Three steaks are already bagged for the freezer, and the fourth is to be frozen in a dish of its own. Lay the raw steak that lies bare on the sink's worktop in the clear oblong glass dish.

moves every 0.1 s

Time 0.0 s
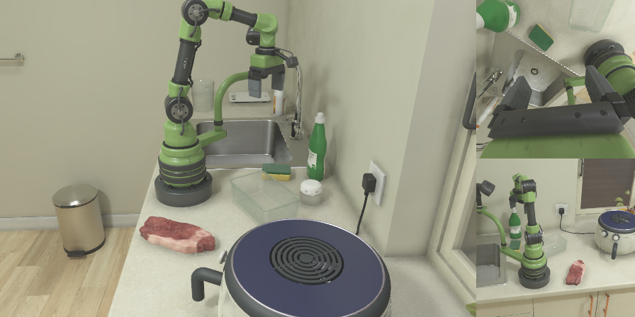C525 R522578528501600500433501425094

hold
R501503493
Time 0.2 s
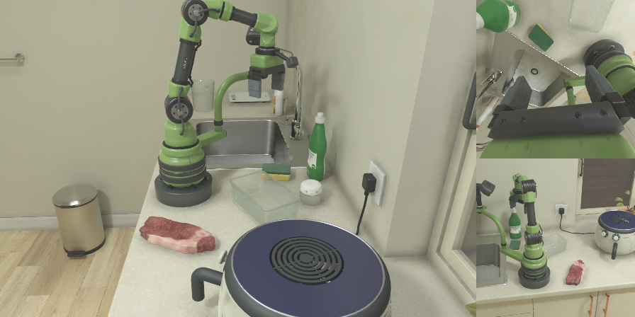C525 R522578528501600500433501425094

R503507481500499500500
R502513466500498501500
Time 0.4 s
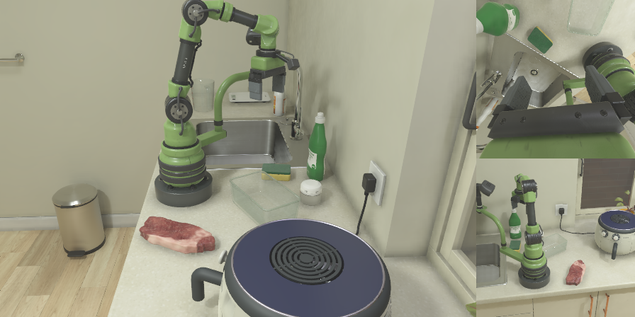C525 R522580524500600500434501425094

R498518454500497501500
R493520446500497500500
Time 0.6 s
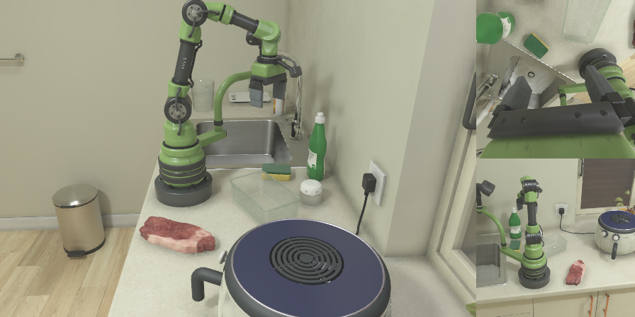C525 R522583516500600501435500424094

R487521442499497500500
R481521441499496500500
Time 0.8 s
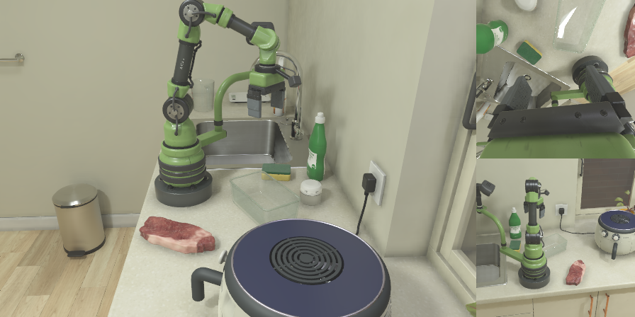C525 R520587505500600501437501423094

R476520442499496500500
R471519444499495500500
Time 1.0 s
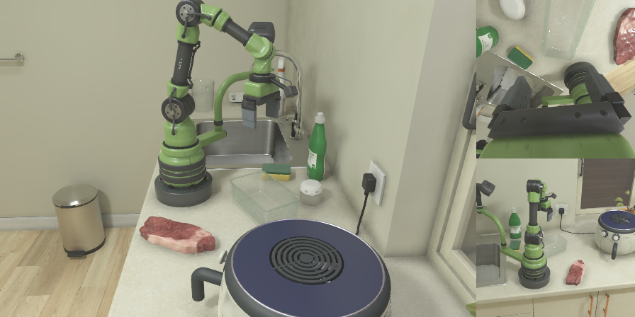C525 R515591495500600501439501421094

R468519446499495500500
R464519449499495500500
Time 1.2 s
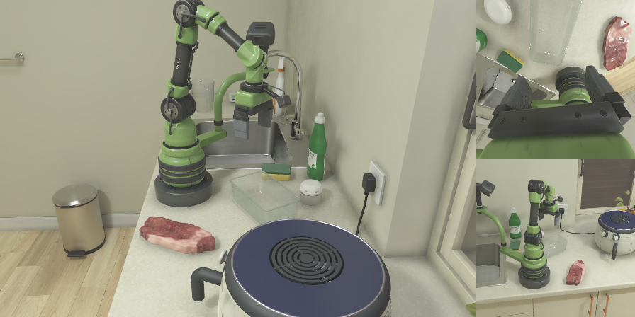C525 R510594485500600501441501419094

R460520451499495500500
R456520455499495500500
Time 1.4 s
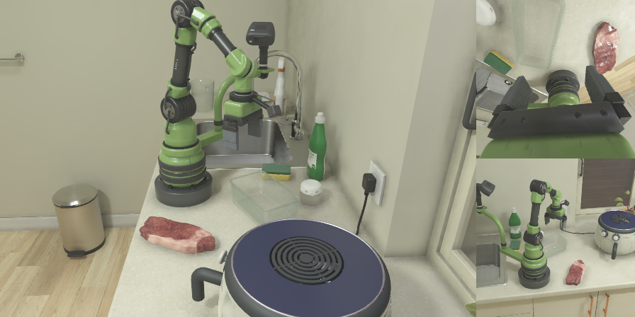C525 R503598477501600501444501417094

R453521458499495501500
R451522462500495501500
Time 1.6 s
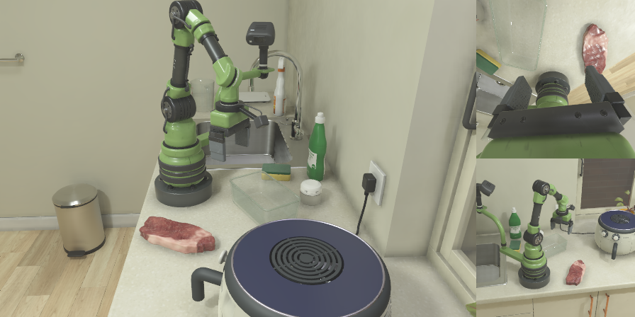C525 R494601469501600500446501416094

R449523466499495501500
R447525471499495501500
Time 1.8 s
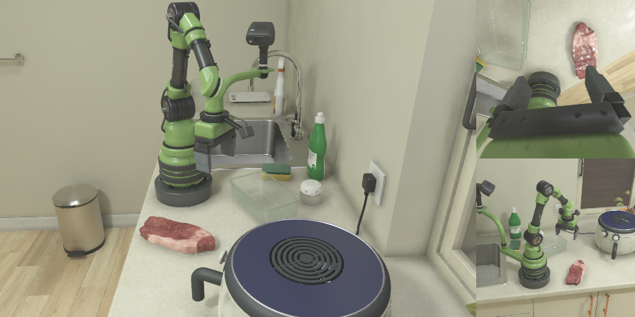C525 R485606463501600501449501414094

R445528475499495501500
R445531481500496501500
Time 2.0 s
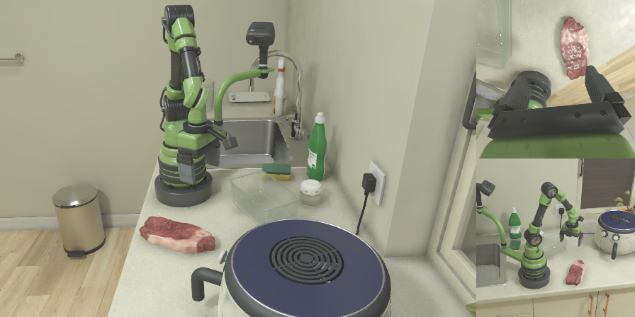C525 R476611459501600500452501413094

R446535486500496501500
R451538492499496501500
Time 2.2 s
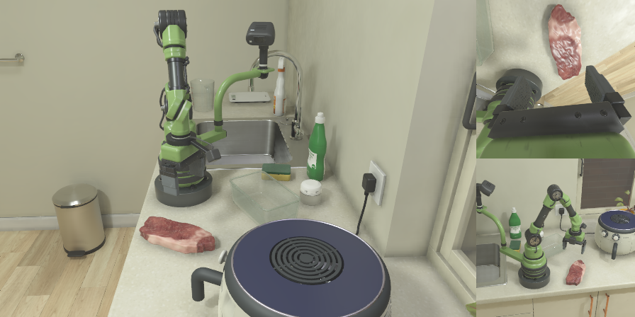C525 R466617457501600501454501411094

R456541496
R465539500499497501500
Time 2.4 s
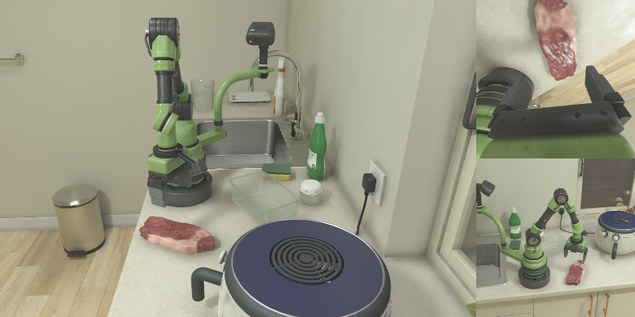C525 R459624456500600500455500411094

R474534502
R484524502
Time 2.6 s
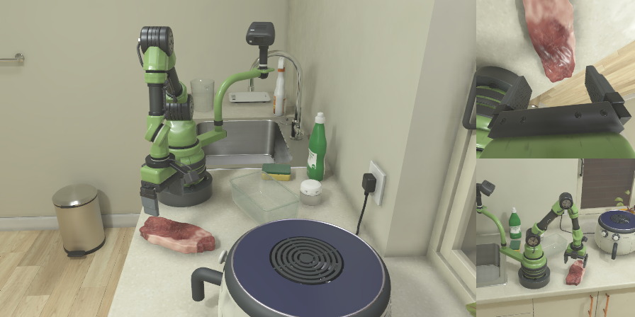C525 R454630456500600500456500410094

R492513502500499500500
hold
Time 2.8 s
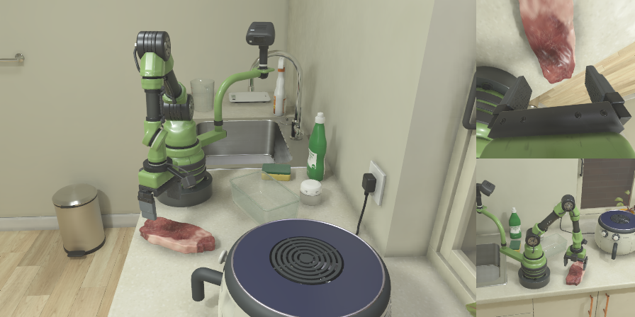C525 R453632457500600500457500410094

hold
hold
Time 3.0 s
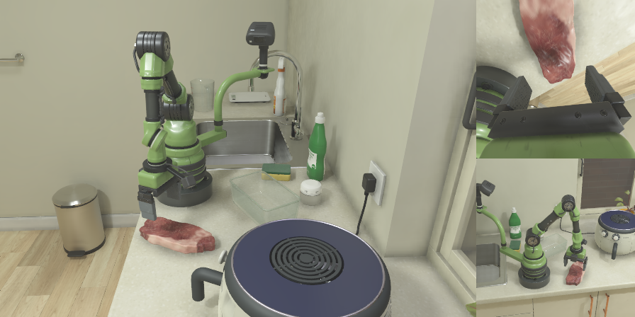C525 R453632457500600500457500410094

R500501499
R502509498
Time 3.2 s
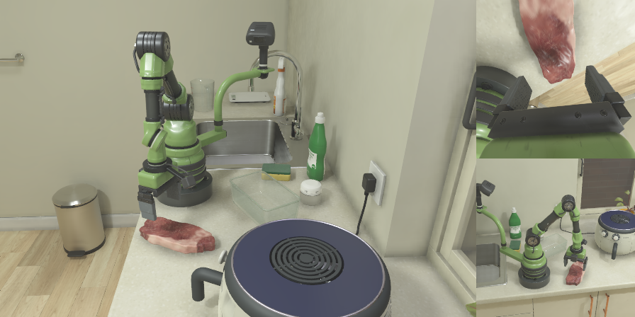C525 R453633457500600500457500410094

R503518497
R504528497
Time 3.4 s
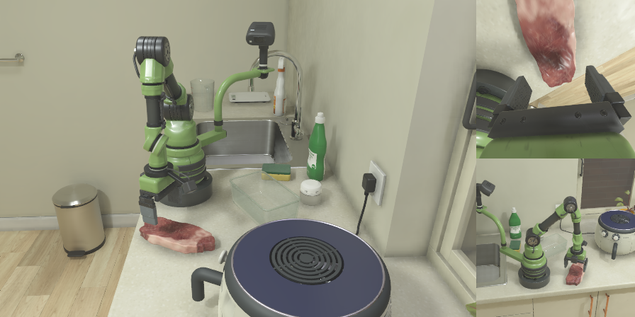C525 R454636456500600500457500410094

R503533498
R502533499
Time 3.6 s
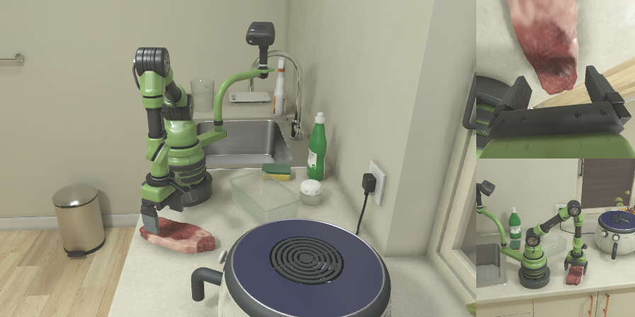C525 R454643456500600500457500410094

R501530500
R500525500
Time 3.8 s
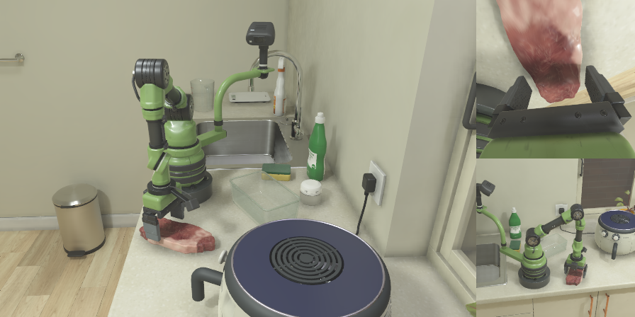C525 R455648456500600500457500410094

R500520500
R500513500
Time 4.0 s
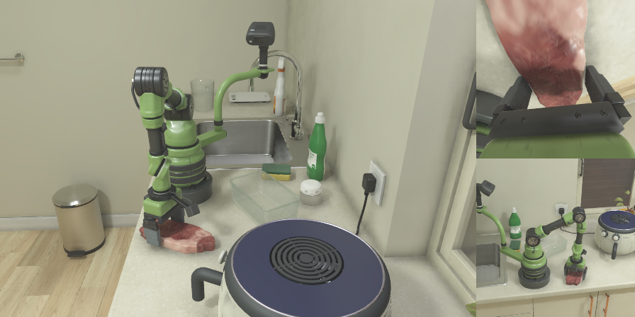C525 R454651456500600500457500410094

R500507499
R500503499
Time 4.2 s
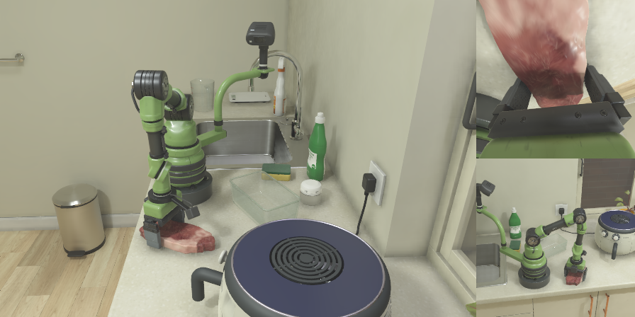C525 R454652455500600500457500410094

hold
hold
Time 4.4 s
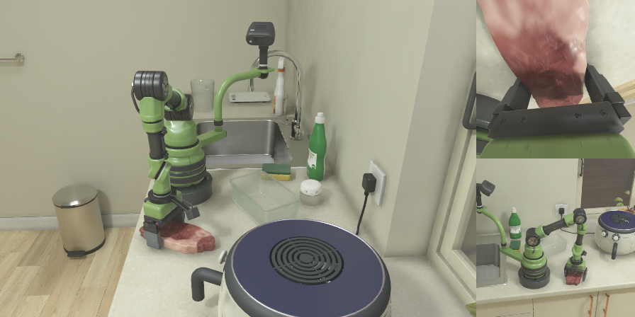C525 R454653455500600500457500410094

R500500501500499500462
hold
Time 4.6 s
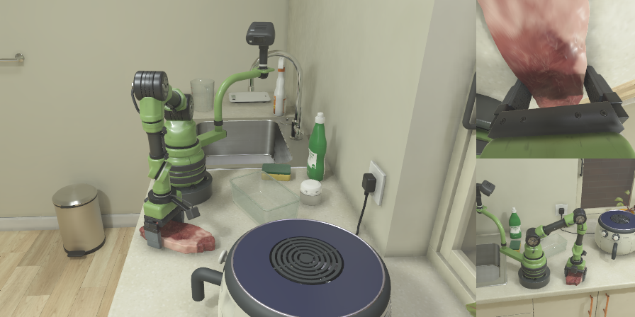C525 R454653455500600500457500410080

hold
hold
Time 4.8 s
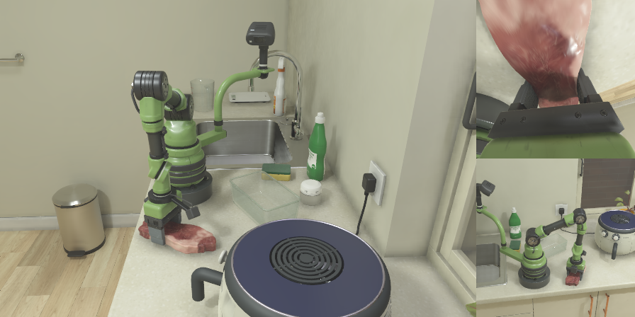C525 R454653456500600500458500409061

hold
hold
R501490499
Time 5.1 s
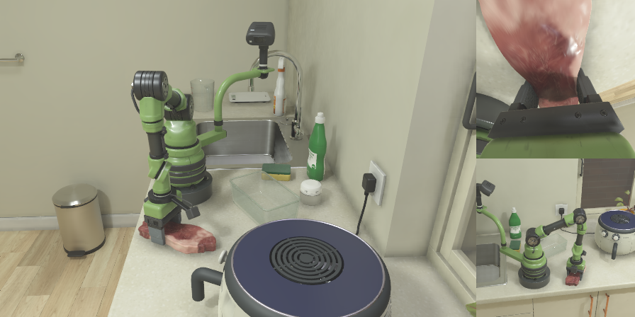C525 R454652456500600500458500409061

R501478499500501500500
R503462499500503500500
